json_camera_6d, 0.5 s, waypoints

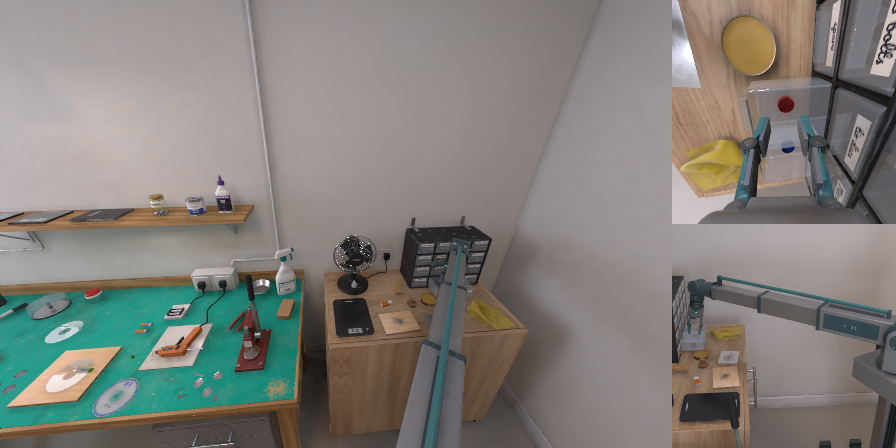R 566 297 1162, -1 84 55, -9 -54 83, 35. Base. Camera 861, 0 -90 -43
{"arm": {"position": [0.566, 0.297, 1.162], "rotation": [-0.996, 0.036, -0.083, -0.089, -0.545, 0.834], "gripper": 0.035}, "base": [0.000, 0.000, 0.000]}

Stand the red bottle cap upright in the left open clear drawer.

{"arm": {"position": [0.574, 0.269, 1.059], "rotation": [-0.996, 0.036, -0.083, -0.089, -0.545, 0.834], "gripper": 0.066}, "base": [0.000, 0.000, 0.000]}
